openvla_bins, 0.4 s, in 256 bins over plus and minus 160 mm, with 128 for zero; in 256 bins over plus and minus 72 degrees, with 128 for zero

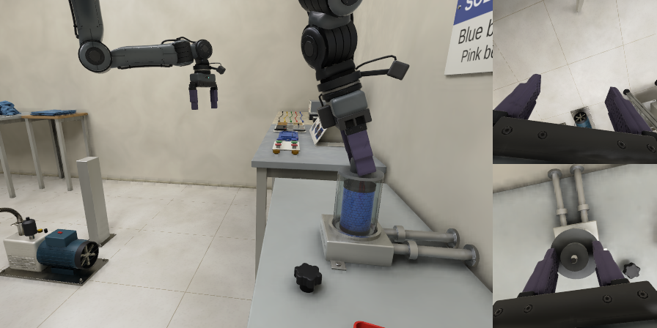R 201 -3 488, 34 92 20, -15 26 -95, 50. L -166 -231 1109, 3 97 23, -63 20 -75, 94. Base. Camera 297, 0 -96 -27

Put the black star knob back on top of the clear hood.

127 105 121 126 123 128 169 128 128 128 128 128 128 255 128 128 128
